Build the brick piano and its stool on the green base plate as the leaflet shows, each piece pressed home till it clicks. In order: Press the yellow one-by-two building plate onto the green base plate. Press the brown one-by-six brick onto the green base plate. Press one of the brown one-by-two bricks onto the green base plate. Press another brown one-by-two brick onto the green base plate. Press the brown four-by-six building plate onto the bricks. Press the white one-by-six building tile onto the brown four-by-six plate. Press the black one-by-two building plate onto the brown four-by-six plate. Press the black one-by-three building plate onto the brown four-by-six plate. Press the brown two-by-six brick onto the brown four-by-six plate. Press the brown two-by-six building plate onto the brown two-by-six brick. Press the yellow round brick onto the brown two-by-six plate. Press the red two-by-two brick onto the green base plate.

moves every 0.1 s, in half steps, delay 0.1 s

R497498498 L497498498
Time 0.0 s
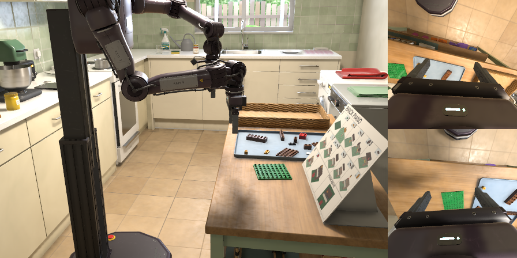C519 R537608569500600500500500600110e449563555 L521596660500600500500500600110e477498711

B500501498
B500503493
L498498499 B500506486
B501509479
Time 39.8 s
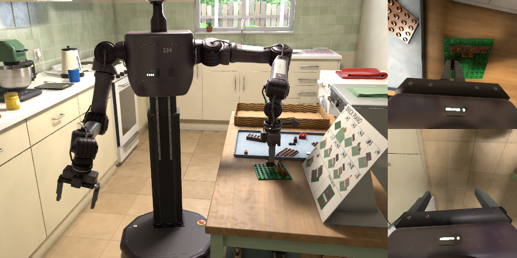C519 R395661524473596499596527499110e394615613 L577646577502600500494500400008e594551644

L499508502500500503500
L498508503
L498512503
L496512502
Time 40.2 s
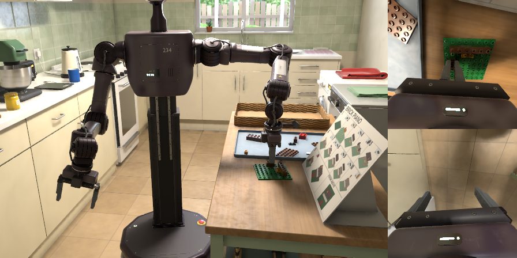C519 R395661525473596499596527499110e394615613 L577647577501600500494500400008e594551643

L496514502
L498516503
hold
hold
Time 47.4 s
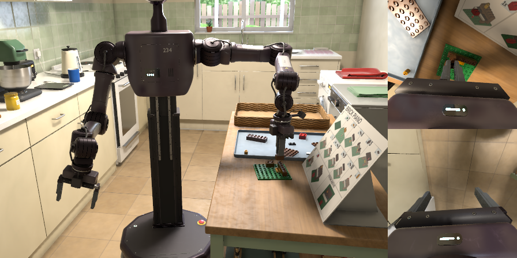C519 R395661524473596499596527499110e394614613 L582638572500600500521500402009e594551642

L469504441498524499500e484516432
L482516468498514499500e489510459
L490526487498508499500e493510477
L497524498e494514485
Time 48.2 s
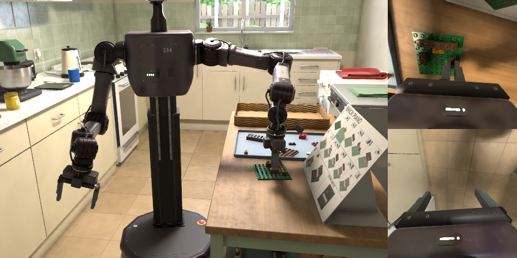C519 R395661525473596499596527499110e394615613 L575645557500600500500500400009e590557627

hold
L499498502
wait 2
L497500500
L497504500500502500500
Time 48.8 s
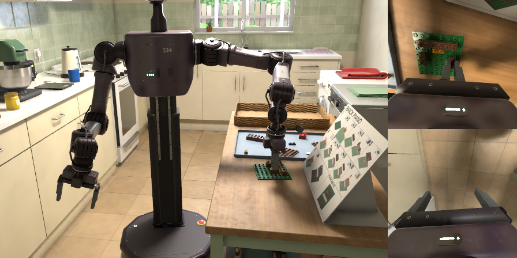C519 R395661524473596499596527499110e394615613 L575645557500600500500500400009e590557627

L497506500
L499504502
L499504502
L499506502
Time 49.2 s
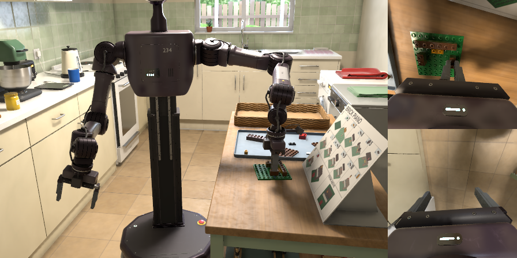C519 R395661524473596499596527499110e394615613 L575646557500600500499500400009e590557626

L499508502
L499512502
L499512502
L499512502
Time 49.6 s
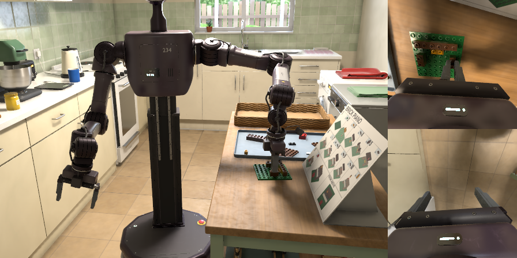C519 R395661525473596499596527499110e394614613 L575647557500600500499500400009e590558626

L499514502
hold
hold
L499510502
L499508502
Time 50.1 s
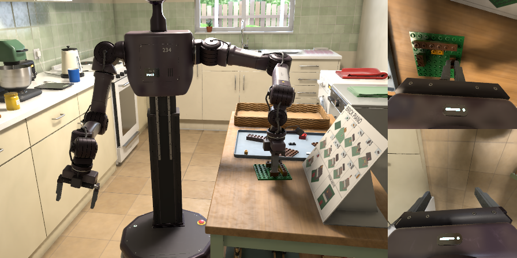C519 R395661525473596499596527499110e394614613 L575647557500600500499500400009e590558626

L499504502
L499500502
hold
L498498503500500500511
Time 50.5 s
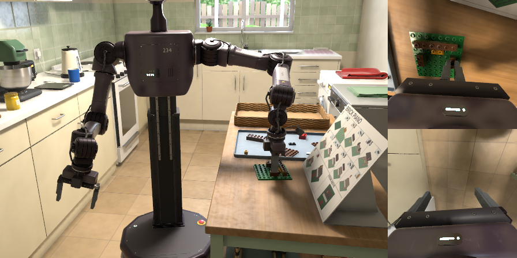C519 R395661524473596499596527499110e394614613 L575647557500600500499500400009e590558626

hold
hold
hold
hold
hold
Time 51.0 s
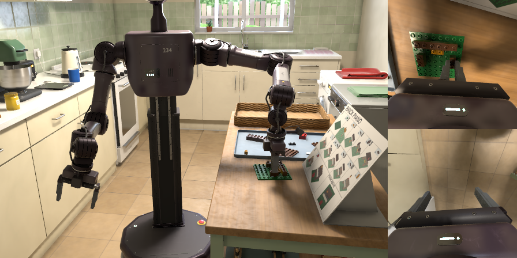C519 R395661524473596499596527499110e394615613 L575647557500600500499500400018e590557626

L499496502
L498488503
L500480507500498500500
L507478520500490500500
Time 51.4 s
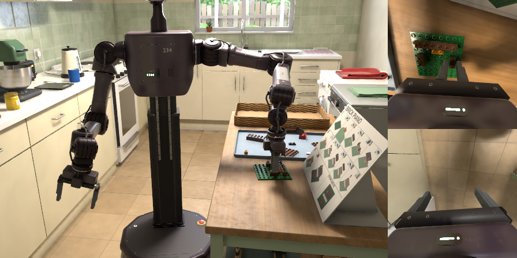C519 R395661524473596499596527499110e394615613 L575646557500600500499500400020e590557626

L516482538500482500540
L529490565500470500540
L539496588500460500540
L547500604500452500540
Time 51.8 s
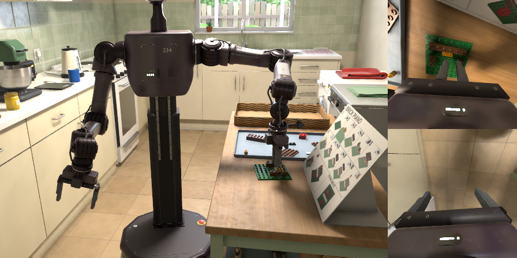C519 R395661524473596500596527499110e394615613 L581643568500600500518500402020e593552640

L551500612500446500540
L551500614500446500533
L551500612500448500500
L546498601500452500500
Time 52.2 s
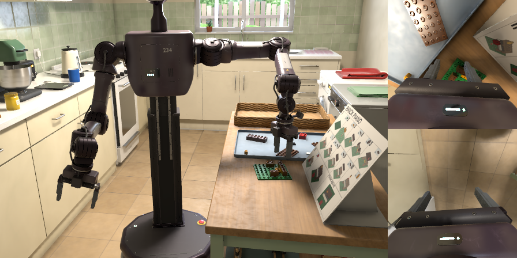C519 R395661525473596499596527499110e394615613 L591643589501600500551500414067e594542656

L537498586500460500500e483466555
L527500561500472500500e487480540
L515500537500482500500
L507500518500492500500
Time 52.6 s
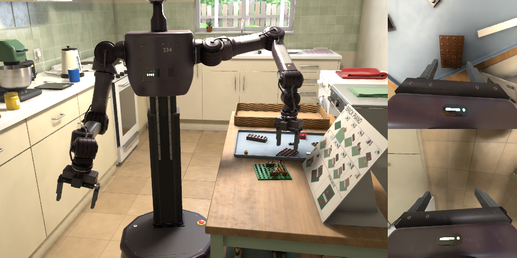C519 R395661525473596499596527499110e394614613 L600644609500600500576500435071e590533670

L501500506500498500500
hold
hold
hold
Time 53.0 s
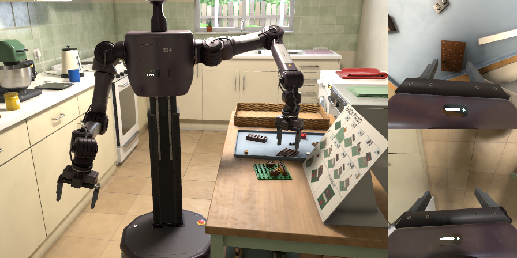C519 R395661524473596499596527499110e394614613 L601644610500600500577500436071e589533671

L498506503
L499516504
L500524503500498500500
L499528502
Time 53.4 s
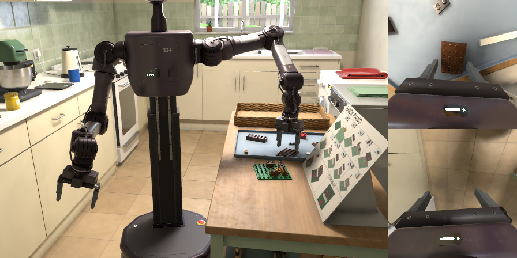C519 R395661525473596499596527499110e394614613 L601646610500600500577500436071e590533670

L499522502
L499512502500500500460
L497504500500500500460
L496500502498500499460
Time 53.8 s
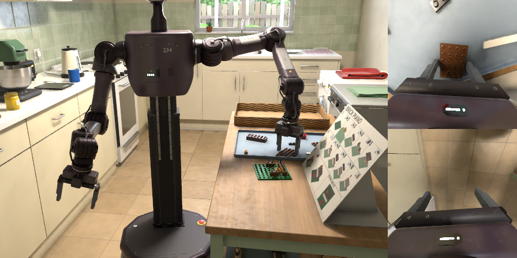C519 R395661524473596499596527499110e394614613 L601651610500600501578500437071e591535667

hold
L499496502500500500460
L499498502500500500490
L499496502500500500490
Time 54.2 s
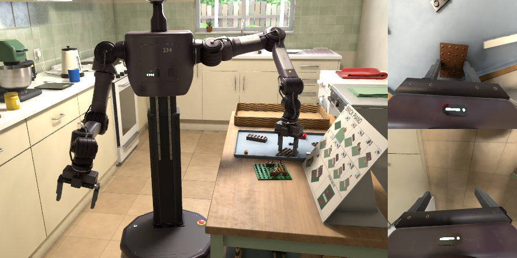C519 R395661525473596499596527499110e394614613 L601651610500600500578500437057e591535668

L499486502500500500490
L497474500
L496460499
L494452495500496500500
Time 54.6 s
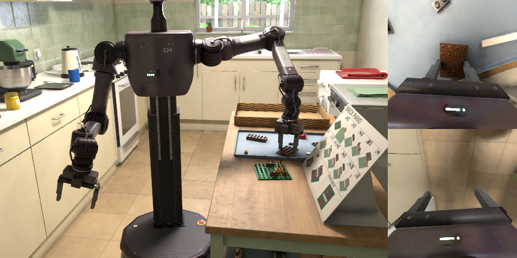C519 R395661524473596499596527499110e394614613 L601647610500600500578500437057e590534669

L489464479500490500500
L479482461500482500500
L467494437500472500500
L458500417500462500500
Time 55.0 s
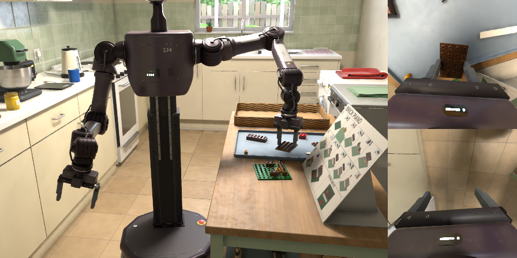C519 R395661525473596499596527499110e394614613 L596641601500600500586500449057e591536666

L450502404500456500500
L447500399500454500500
L449500403500456500500
L453500414500460500500
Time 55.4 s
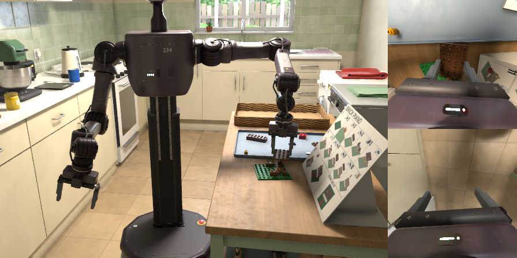C519 R395661524473596499596527499110e394614613 L587642582500600500597500476057e594545653

L461502432498468499500
L474502452498476499500
L485502473498486499500
L492502491
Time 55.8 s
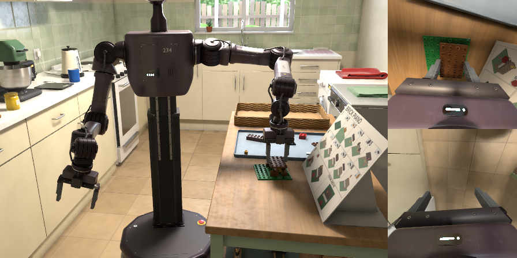C519 R395661524473596499596527499110e394615613 L580642568500600500600500498057e593553638

L497502500
L499502502500500500500
hold
hold
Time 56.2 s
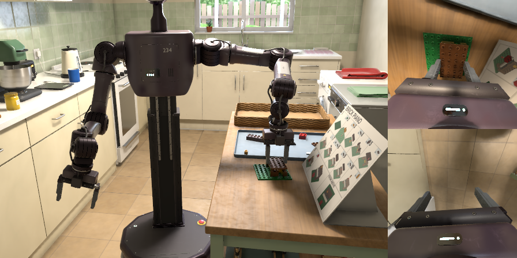C519 R395661525473596499596527499110e394615613 L579643567500600500600500499057e593554636

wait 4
L497500500
L497502500
L499504502
L499506502
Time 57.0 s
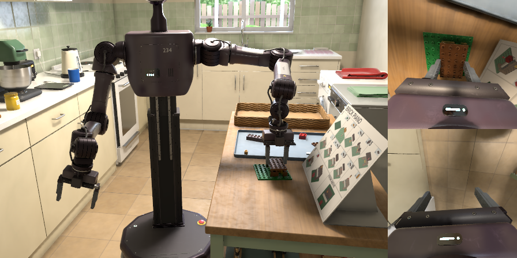C519 R395661524473596499596527499110e394615613 L579644567500600500600500499057e593554636

L499506502
L499508502500498503500
L499512502
L499516502499500504500
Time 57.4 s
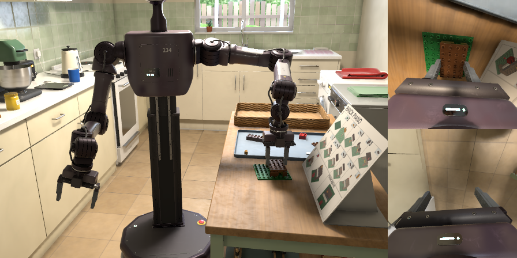C519 R395661525473596499596527499110e394614613 L579645567500600500600500500057e593554636

L499520502
L499524502
L499530502
L499532502
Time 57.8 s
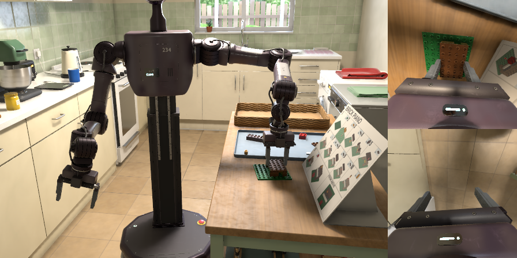C519 R394661525474596499596526499110e394614613 L579646567499600499600501500057e592555636

hold
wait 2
L499524502
L499518502
L499514502
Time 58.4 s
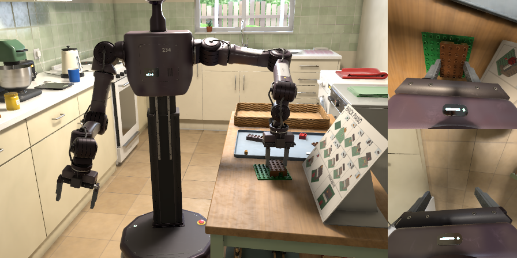C519 R394661525473596499596527499110e394614613 L579646567499600500600501500057e592555635

L499510502
L499504502
L498502503
L498498503
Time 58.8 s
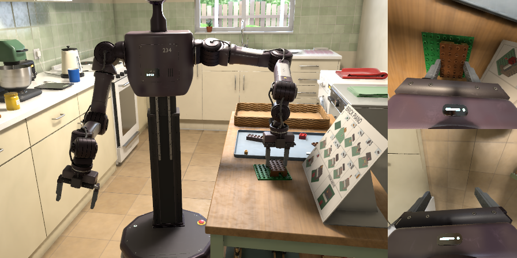C519 R395661524473596499596527499110e394614613 L579646566499600500600501500057e592555636

L498496503500500503511
hold
hold
hold
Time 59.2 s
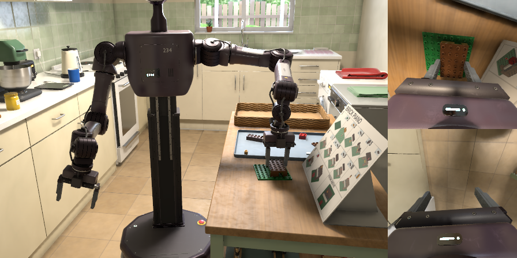C519 R395661524473596499596527499110e394615613 L579645567498600500600502500068e593554636

L498496503
L498490506
L499482512
L501480528500504500500
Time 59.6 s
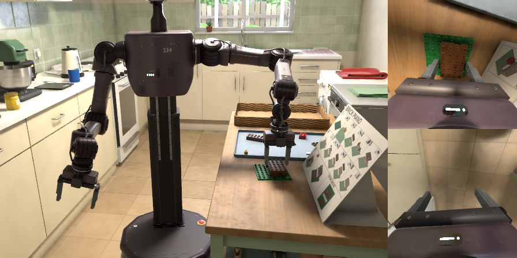C519 R395661524473596499596527499110e394615613 L579644567498600500600502500068e593554637

L504482551501506498540
L510490579501508498540
L519498597500512500540
L531500601500514500540
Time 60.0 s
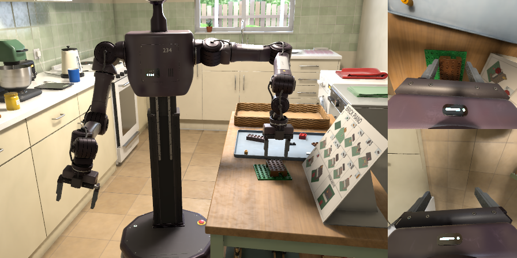C519 R395661524473596500596527499110e394615613 L581641580498600500600502495068e594548646

L541500597498514499540e489456580
L552502583498514499528
L563502569500514500500
L576502556501514498500
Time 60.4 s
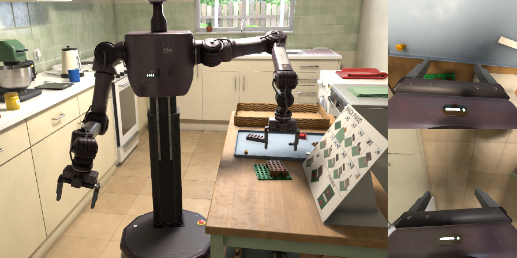C519 R395661525473596499596527499110e394615613 L592642600499600500599501484110e592538664

L584502542500514500500
L595500527500514500500
L603500513500514497500
L603502501500514497500
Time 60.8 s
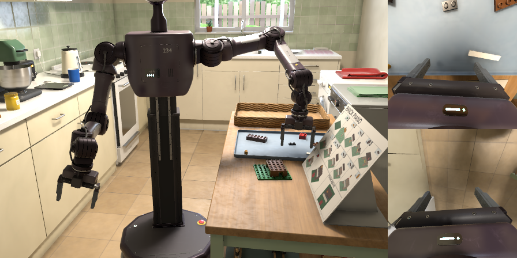C519 R395661525473596499596527499110e394615613 L612643608499600500596501473110e590534668

L592502492500512500500
L567502491500508500500
L542500492500504497500
L520498497
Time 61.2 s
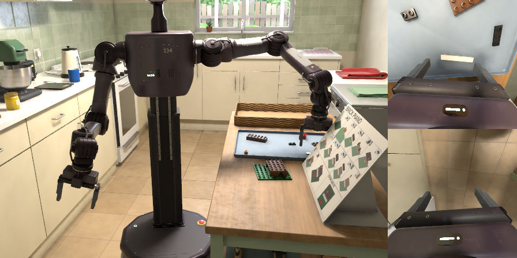C519 R395661524473596499596527499110e394615613 L632644606499600500594501465110e593539660

L504498501
hold
L499498502
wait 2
L499508502
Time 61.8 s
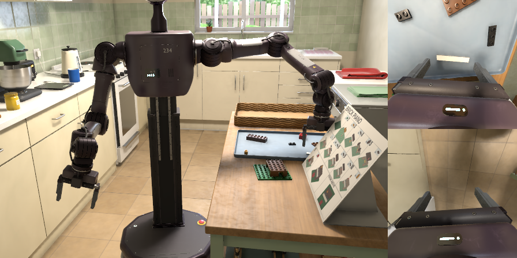C519 R395661524473596499596527499110e394615613 L633644606500600500594500465110e593539659

L500518500
L500528500
L500534500
L497526500
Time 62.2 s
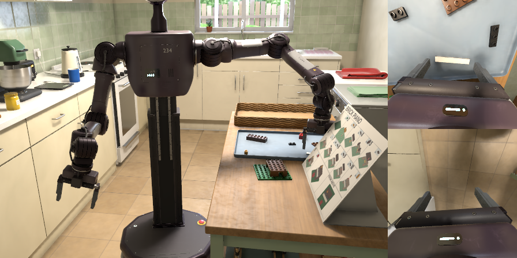C519 R395661524473596499596527499110e394615613 L633649605500600500594500465110e594542656

L498514503500500500460
L498506503500500500460
L499500502500500500460
hold
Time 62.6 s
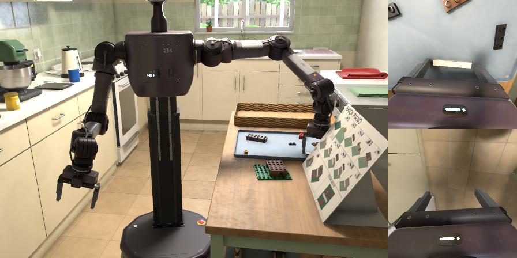C519 R395661524473596499596527499110e394615613 L633652605500600500594500465110e594543656

L497498500498500499460
L496498502498500499490
L498496503500500500490
L499486502500500500490
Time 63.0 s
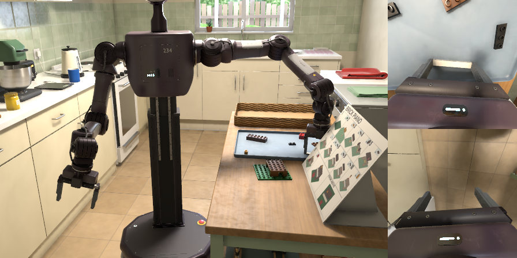C519 R395661525473596499596527499110e394615613 L633652605500600500594500465095e594542656

L497472500
L493458502500502500500
L486452505500504500500
L467464510500510500500
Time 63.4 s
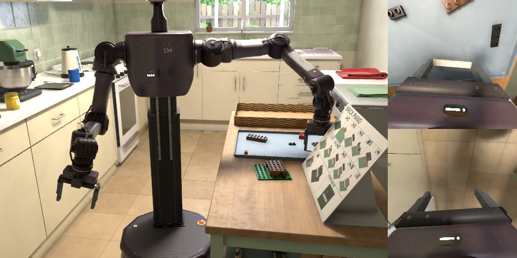C519 R395661524473596500596527499110e394615613 L632647605500600500593500464095e593540658

L445480513500520500500e493484532
L419490514500530500500
L401496510500536500500
L394500504500542500500
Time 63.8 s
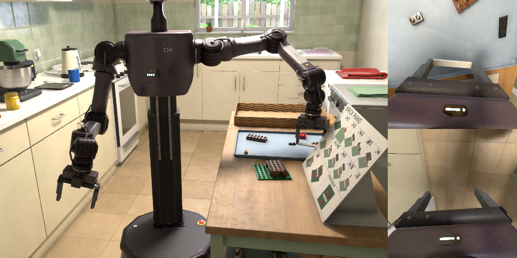C519 R395661524473596499596527499110e394614613 L621642607500600500587500451095e591535666

L393498491500546500500
L403498479502546501500
L411500465500546503500
L421500452500546503500
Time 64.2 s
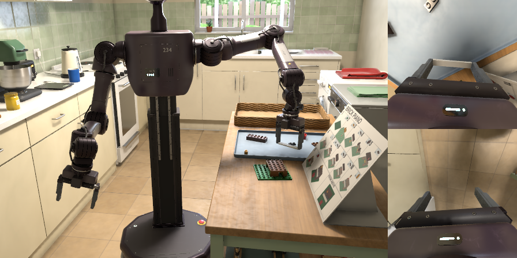C519 R395661525473596499596527499110e394614613 L598642606501600500566500425095e590533668

L428498440500546500500
L435498427500546500500
L443498416500544500500
L455498408500542500500
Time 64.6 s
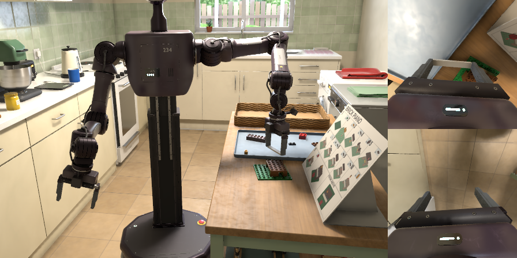C519 R395661524473596499596527499110e394614613 L582642592500600500535500406095e593540658

L464498405498540499500
L474500419498532499500
L482500438498522499500
L491500463500514500500
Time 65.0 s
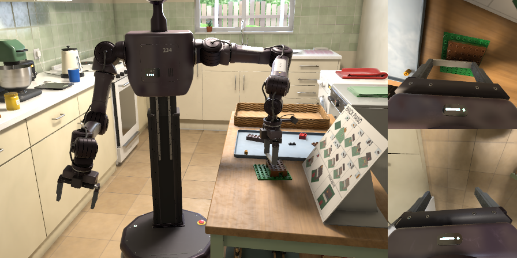C519 R395661524473596499596527499110e394614613 L574642572500600500506500400095e593553640

L497500485500506500500
L498500496
L497500500498500499500
hold
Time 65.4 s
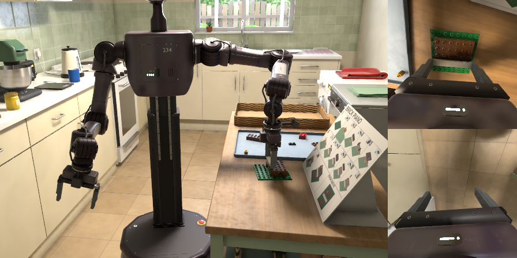C519 R395661524473596499596527499110e394614613 L573642567500600500500500400095e592556635

hold
hold
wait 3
L499502502500500497500
L499506502501500496500
